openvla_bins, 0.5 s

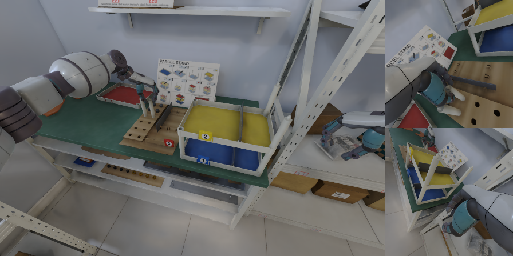R 461 64 472, 0 74 67, -42 -61 67, 34, tips 22 30 154, 29 85 155, 6 85 154. L -246 -164 854, 0 74 67, -86 34 -38, 23, tips 21 -36 153, 34 -78 155, 9 -81 154. Base. Head -1 42. Camera 594, 0 -74 -67

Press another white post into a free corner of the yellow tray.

128 128 128 128 128 128 74 128 128 128 128 128 128 128 128 128 128 131 131 128 128 128 31 129 128 128 127 129 128 128 134 128 128 128 128 128 128
